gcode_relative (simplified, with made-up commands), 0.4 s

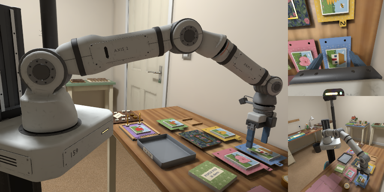R 689 371 52, 0 0 -100, 68 74 1, 88. Base. Camera 477 -403 363, -31 93 -22, 94 32 4

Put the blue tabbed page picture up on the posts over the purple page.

G91 G1 X1.3 Y0.6 Z-16.6
